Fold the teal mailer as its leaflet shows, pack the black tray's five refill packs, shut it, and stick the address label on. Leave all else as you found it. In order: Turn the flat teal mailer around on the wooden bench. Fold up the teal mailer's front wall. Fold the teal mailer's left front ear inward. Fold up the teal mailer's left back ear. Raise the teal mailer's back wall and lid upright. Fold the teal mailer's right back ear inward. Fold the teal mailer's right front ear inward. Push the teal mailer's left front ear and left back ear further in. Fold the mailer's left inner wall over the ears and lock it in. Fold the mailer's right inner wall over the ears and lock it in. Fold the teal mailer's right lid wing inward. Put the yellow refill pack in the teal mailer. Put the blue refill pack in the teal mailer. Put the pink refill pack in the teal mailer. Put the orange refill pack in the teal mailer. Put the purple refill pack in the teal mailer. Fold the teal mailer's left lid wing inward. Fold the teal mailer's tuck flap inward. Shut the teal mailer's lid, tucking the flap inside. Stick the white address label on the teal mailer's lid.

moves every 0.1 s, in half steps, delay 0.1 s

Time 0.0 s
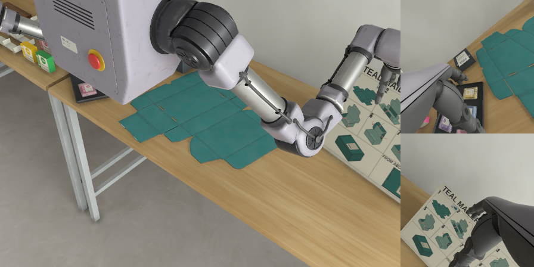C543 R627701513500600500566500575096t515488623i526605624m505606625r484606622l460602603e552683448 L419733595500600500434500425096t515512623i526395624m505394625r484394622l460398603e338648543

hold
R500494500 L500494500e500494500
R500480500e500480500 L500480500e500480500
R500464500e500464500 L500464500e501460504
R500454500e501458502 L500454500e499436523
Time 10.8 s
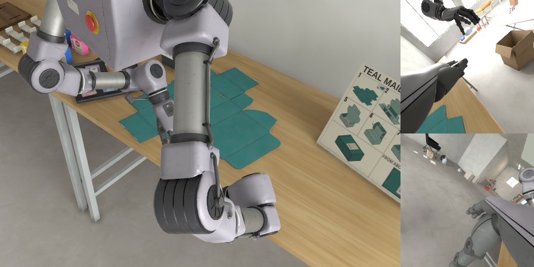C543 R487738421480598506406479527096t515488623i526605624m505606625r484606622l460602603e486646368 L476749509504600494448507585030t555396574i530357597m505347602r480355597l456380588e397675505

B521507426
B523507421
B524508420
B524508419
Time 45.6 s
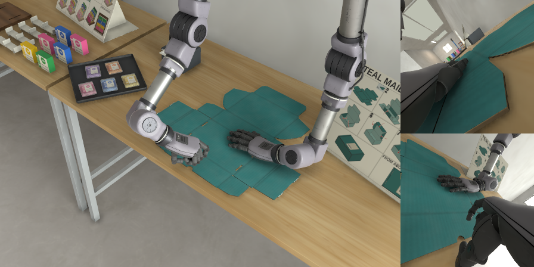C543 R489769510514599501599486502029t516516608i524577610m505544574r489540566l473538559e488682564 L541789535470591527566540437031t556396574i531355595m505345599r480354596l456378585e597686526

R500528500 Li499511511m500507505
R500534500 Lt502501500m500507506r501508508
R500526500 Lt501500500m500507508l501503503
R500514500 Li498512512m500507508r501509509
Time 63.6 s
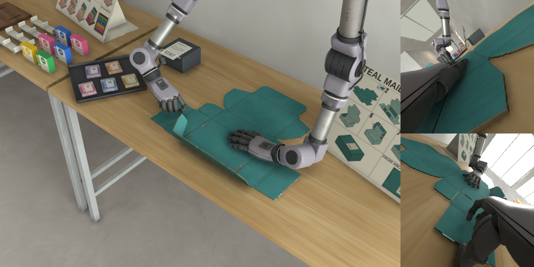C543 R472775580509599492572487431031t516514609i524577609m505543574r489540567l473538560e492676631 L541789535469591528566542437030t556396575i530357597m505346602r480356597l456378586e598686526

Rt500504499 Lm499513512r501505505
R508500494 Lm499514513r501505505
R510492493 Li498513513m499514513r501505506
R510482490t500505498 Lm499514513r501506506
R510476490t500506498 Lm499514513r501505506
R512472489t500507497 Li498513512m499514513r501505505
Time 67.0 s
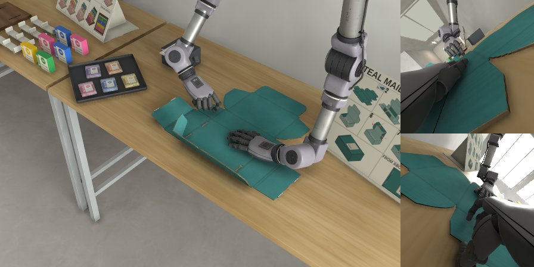C543 R502775583510599491571486431029t516516608i524577609m505543574r489540567l473538560e513672638 L541789535469591528566541437030t556396575i530357597m505346602r480355597l456378586e597686526

R507500492498500501500 Li498514513m499515514r501505505
R508500491 Lm499515514r501505506
R510502490 Lm499516514r501506506
R512502489 Lm499516514r501505506
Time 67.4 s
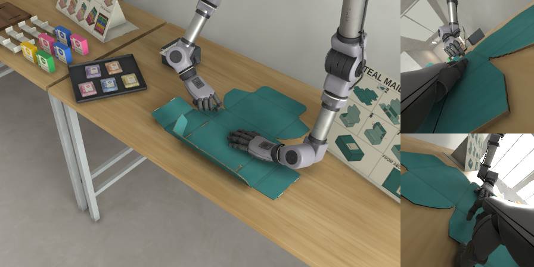C543 R503775582509599490572487431031t516514609i524577609m505543574r489540567l473538560e514672638 L541789535469591528566542437029t556396575i530357597m505347602r480356598l456378586e598686526

R512502489t500502500 Lm499515514r501505505
Rt500504499 Li498513513m499515514r501505505
Li498513513m499515514r501505505
Rt499505499 Li498513513m499515514r501505505
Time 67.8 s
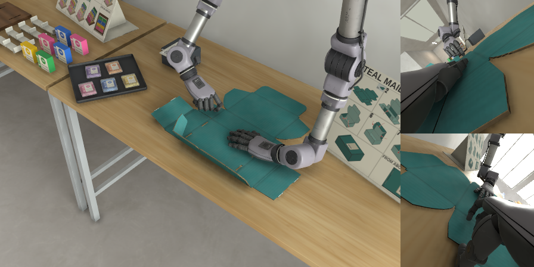C543 R503775582509599491572487431032t516513609i524577609m505543574r489540567l473538560e515672638 L541789535469591528565542437029t556396575i530357597m505347602r480356598l456378586e597686526

Rt499506499 Li498512512m499515514r501505506
R510496490 Li498512512m499515514r501505506
R510484490t500507498 Lm499515514r501505505
R510476490t500508497 Lm499515514r501505505
R512472489 Li498513512m499515514r501504505
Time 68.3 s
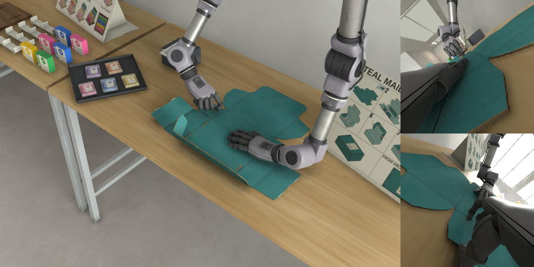C543 R503772582509599491572487431032t515513610i524577609m505543574r489540567l473538560e515671640 L541789535469591528565542437029t556396575i530357597m505347602r480356598l456378586e597686526

R515472487t500509496 Lm499514514r501504505
R517470483 Lm499514514r501504505
R520470480 Lm499514513r501503504
R525472477t500507497 Lm499513512r501503504
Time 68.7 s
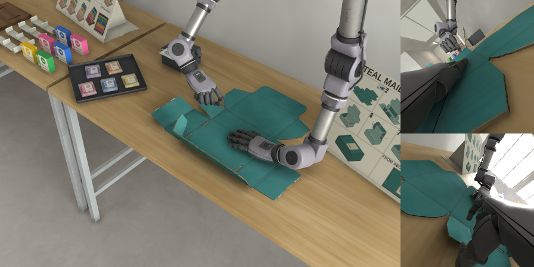C543 R504766581509599491572487431029t516516608i524577609m505543574r489540567l473538560e517668644 L541789535469591528565542437029t556396575i530357598m505347602r480355598l456378586e597686526

R527474473 Li498513511m499513512r501503503
R530476470t500503499 Lm499514513r501504504
R517484490503500500500t500501500 Lm499514513r501505505
R493496525506500505500t500499501 Li498513512m499514513r501503503
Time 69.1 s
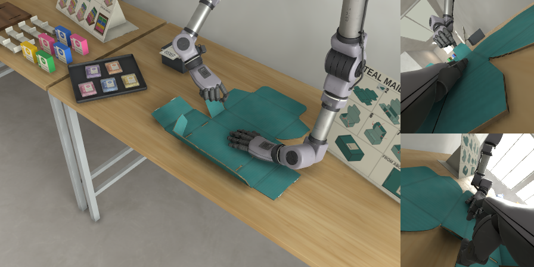C543 R509759576509599491572487431024t516521606i524577609m505543574r489540567l473538560e520666645 L541788535469591528566542437029t556396575i530357597m505347602r480356598l456378586e597686526

R471514546508500507500t500496502 Lm499514513r501503503
R468536544t500495502 Lm499514513r501503503
R473554527501500502500 Lm499514513r501503502
R488566511t500498501 Li498514513m499514513r501503502
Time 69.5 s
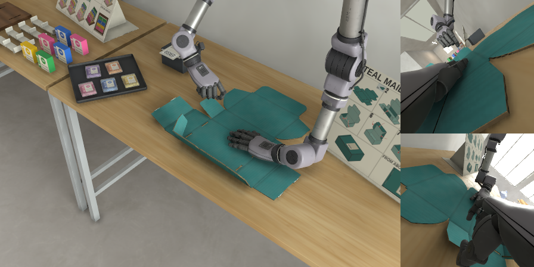C543 R503766585505600495572493431028t515517608i524577609m505543574r489540567l473538560e515666646 L541788535469591528566542437029t556396575i530357597m505347602r480356598l456378586e598686526

R508548491 Lm499514513r501502501
R527506475 Lm499514512r501502500
R535472467 Li498513512m499514512r501501499
R540458460 Lm499514513r501500498
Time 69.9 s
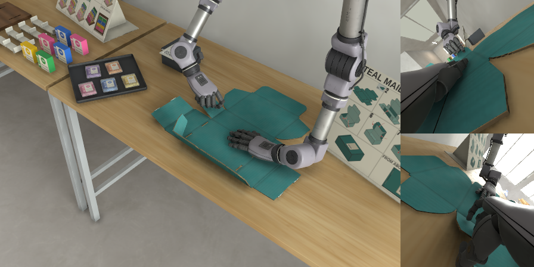C543 R508769581505600495572493431029t515516608i524577609m505543574r489540567l473538560e519669642 L541789535469591528566541437030t556396575i530357597m505347601r480355597l456378586e597686526

R544460455 Li498513513m499515514r501500498
R549472452 Lm499515514r501498497
R552488449 Lm499515515r501502502l500499499
R554504448 Lm499516515r500499501
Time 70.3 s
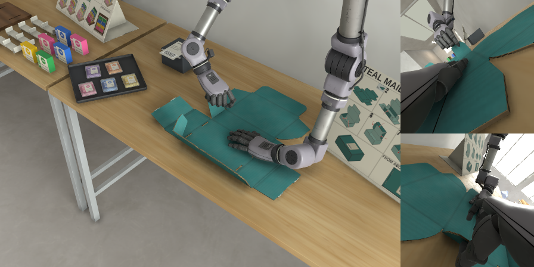C543 R516763573505600495572493431029t515516609i524577609m505543574r489540567l473538560e529668639 L541789535470591528566541437030t556396574i530356596m505346601r480354594l456378585e597686526

R547518453 Lm499516515
R540528460 Lm499516515r500501503l500500499
R515508484 Lm499516516
R480464517 Lm499517516
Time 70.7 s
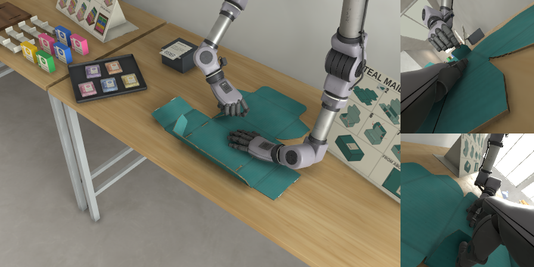C543 R526767563505600495572493431029t515516609i524577609m505543574r489540567l473538560e536671631 L541789535470591528566541437031t556396574i530356596m505345601r480354596l456378586e597686526

R451436541501500502500 Lm499517516r500502502l500500499
R439434545502500503500 Lm499517516r500502502
R435448533504500505500 Li498514513m499517516
R437466516508500507500 Li498514513m499517516r500502502
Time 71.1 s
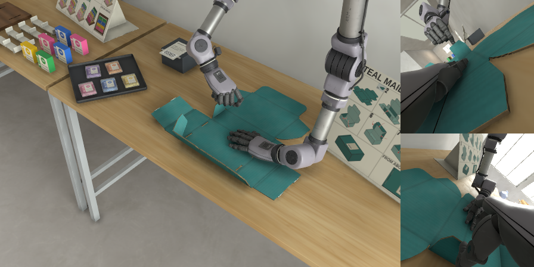C543 R514754572503600497572496431029t515516609i524577609m505543574r489540567l473538560e526665645 L541789535470591528566541437030t556396574i530356597m505346601r480354596l456379586e597686526

R452482503506500505500 Lm499517516
R479494498502500503500 Li498515513m499517515r500502502l500499498
Lm499517515r500502503l500499497
Lm499517515l500499497
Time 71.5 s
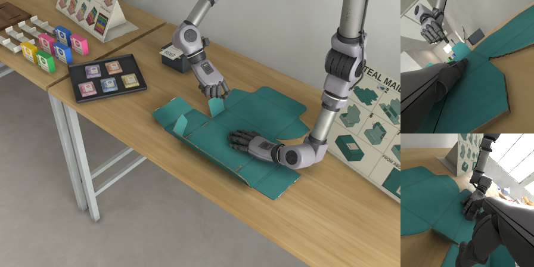C543 R507751572500600500572500431029t515516609i524577609m505543574r489540567l473538560e520665646 L541789535469591528566541437029t556396574i530357597m505347602r480355597l456379587e597686526

Lm499517515l500498496
L504500499m499517515r500502502l499498495
L504460499m499517515l499497494
L495444494489502488500i498513512m499515513l500499497
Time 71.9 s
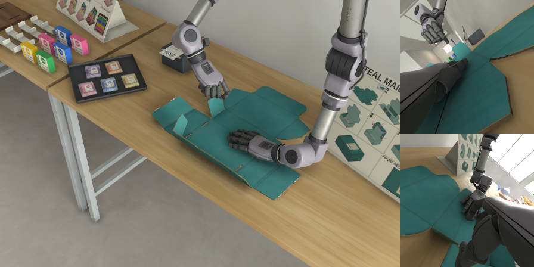C543 R507751572500600500572500431029t515516609i524577609m505543574r489540567l473538560e520665646 L541784535472592526567538436020t556396574i529366606m505356611r480357599l456377583e602684531

L477466482494506492500i499504504m499510507r500499499l500501502
L451492477498510497500i501491493m500492493r500499498l500500502
R497500500 L439504471499514498500i502487488m500487489l500501503
L444504474499516498500i501489489m500490492r500499499
